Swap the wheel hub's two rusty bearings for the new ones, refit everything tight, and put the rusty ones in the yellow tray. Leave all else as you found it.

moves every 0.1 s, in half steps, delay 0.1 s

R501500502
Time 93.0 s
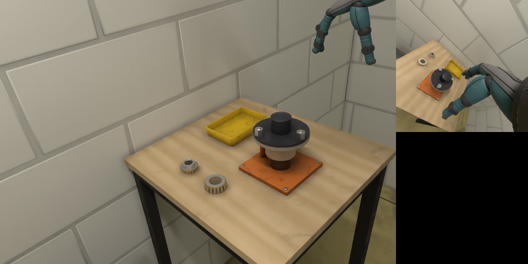C531 R555547386500600500445500583080t513490603i518589604m503590605e630517315

Rm500499500
Ri498500500m500484499
Ri496500500m500463488
Ri496500500m501452468
Ri497500500m502462463
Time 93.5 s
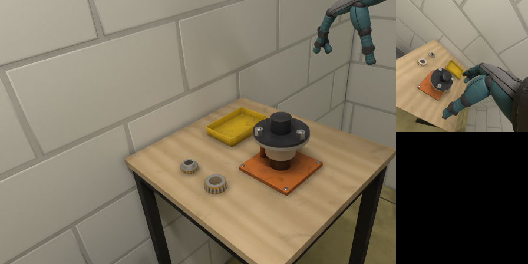C531 R555547386500600500445500584069t513490603i515589604m504555595e630517315

Rm502482471
hold
Rm500498494
Rm500500496
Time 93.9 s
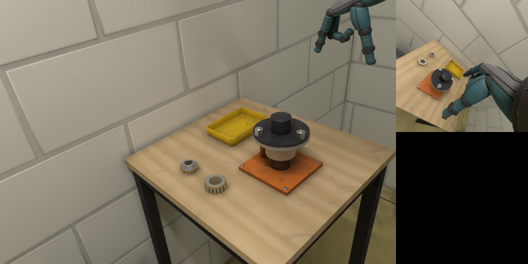C531 R555547386500600500445500584060t513489603i513589604m505536565e630517315

B505500502
B517500509
B533500518
B547501525
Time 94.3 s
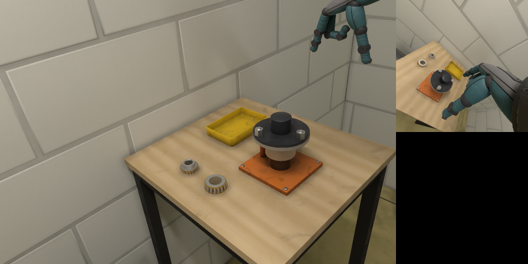C531 R550547389500600501443499582061t513489603i513589604m505537563e626517320

B556501529
B558501530
B553501528
B542501522
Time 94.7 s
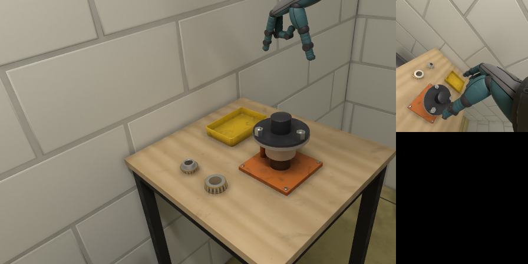C531 R528548402500600500436500577061t513489603i513589604m505537563e612517338

B527500514
hold
hold
hold
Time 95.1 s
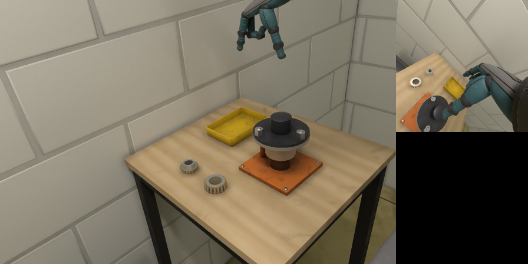C531 R524547403500600500435500576061t513489603i513589604m505537563e607517343

hold
hold
hold
hold
R499488503500514500500t500504501i499497501
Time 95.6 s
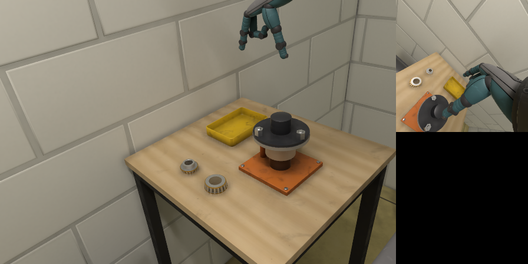C531 R524547403500600500435500576061t513489603i513589604m505537563e607517342

R501480504500532500500t500509501i499491501
R499486506500552500500t500511501i500489501
R498504508500566500500t500513500i500489500
R496530512500574500500t500512500i500488500
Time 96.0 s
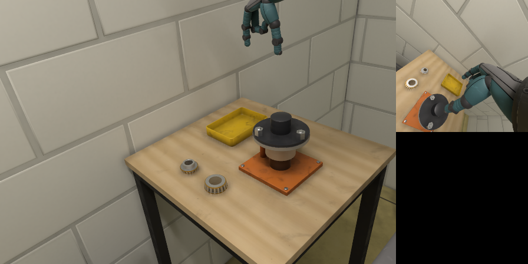C531 R524546404500600500459500591041t513502604i513576605m505537563e605517344

R494550513500578500500t500512500i500487500
R496566515500578500500t500514500i500487500
R496576515500580500500t500512500i500488500
R497584517500580500500t500509500i500495500
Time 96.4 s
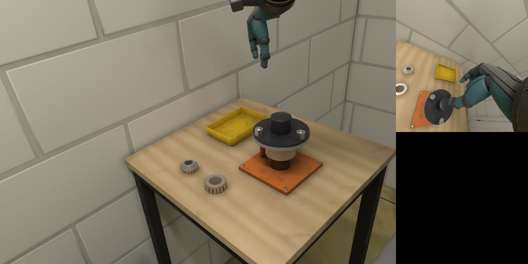C531 R524555406500600500498500600022t513515605i513563605m505537563e598518348

R494588516500580500500t500501500i500495500
R496588515502578499500t500502500
R496584515502578499500i500496499m500500499
R496576512502576499500t501507499i501492499m500500498
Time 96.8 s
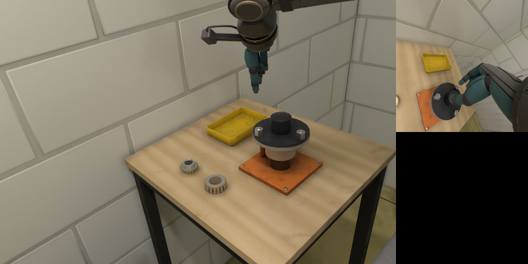C531 R523571408501600500547500588015t513519605i513557605m505537562e587521355

R497568509501572502500t500501500i500499500m500499500
R500556507501560502500t500506499i500495499m500500499
R501542504500544500500t499498500i499504500m500500501
R502526503500526500500
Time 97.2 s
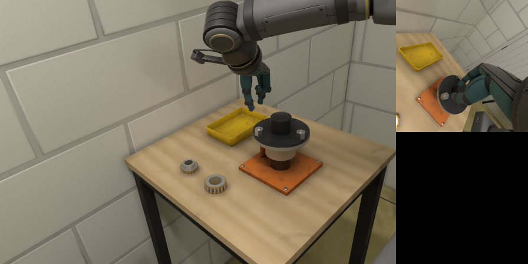C531 R522580409500600500572500569009t513523604i513554604m505537562e578526360

R501512502i500504501
hold
hold
hold
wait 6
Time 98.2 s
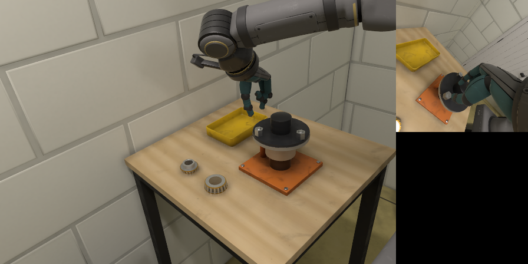C531 R522581409500600500575500566014t513520604i513558605m505537562e576527361

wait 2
R503514501
R503530498
R506546494500502500500
R504552492
R504552492
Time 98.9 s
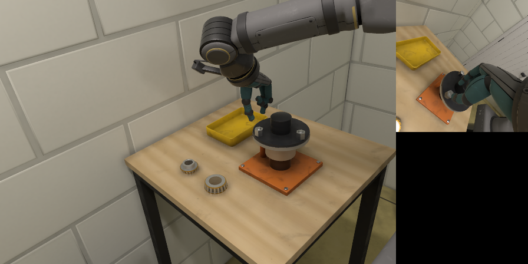C531 R523587409500600500576500565014t513520604i513558605m505537562e576527361

R503546493498502501500t500502500i500497500
R502532496t500508500i500492500
Rt500502500i500497500
Rt501510498i501491497m500500499
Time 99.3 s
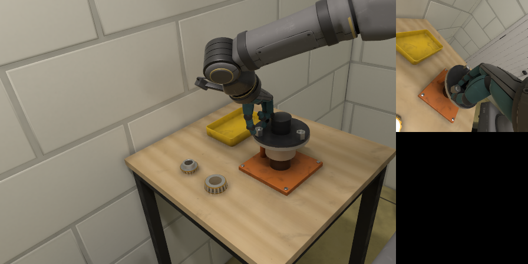C531 R523593408500600500576500565009t513524604i513555606m505536562e575528361

R502504499500492500500t502516495i503484494m500500497
R503504501500454500500t503522492i504478491
R501504502498410501500t502519492m500500497
R502502503498374501500i502478491m500500497
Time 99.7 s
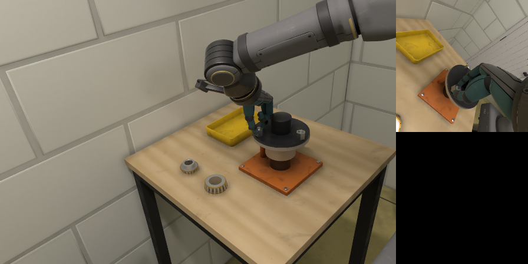C531 R523594408501600500562499579003t513529603i517552605m505536559e579525359

R501502504498358501500
R499502503498354501500t505518493m500500497
R501502502498356501500t506519493
R500502500500370500500
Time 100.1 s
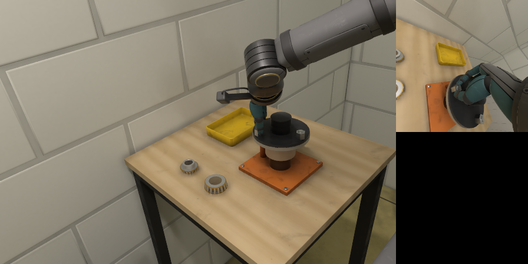C531 R523594408500600499496501600002t511529603i517551605m505536556e595518351

R498502501501386502500t507519493m500500498
R498502501501400502500
R499502503501408502500
R499502503500412500500
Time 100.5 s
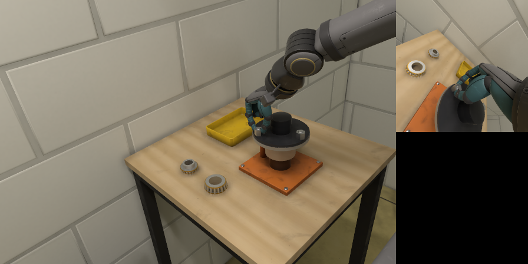C531 R523594408500600499436501577002t511529603i517552605m505536554e601517348

R497502502500412500500t507519492i500478490m500501499
R497502502501426502500
R496502501499452503500
Rt506520492i502480491
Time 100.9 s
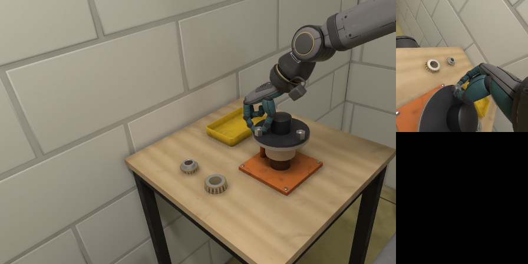C531 R523594409500600501407500538004t514528604i514551605m505537553e600518350

hold
hold
hold
R498502497500498500500
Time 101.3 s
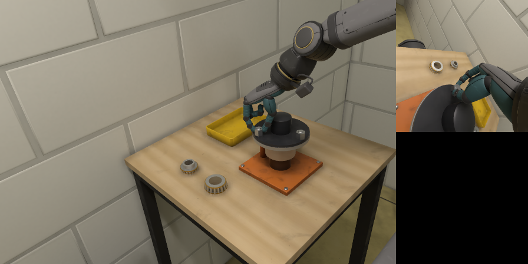C531 R523593409500600500406500535004t515528604i518551605m505537553e600518351

Ri499480490
hold
hold
Ri503481492
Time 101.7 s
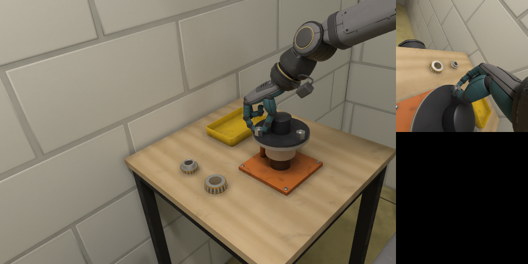C531 R523594409500600501406500534004t516528604i513551604m505537553e600518351

hold
R500500500
hold
hold
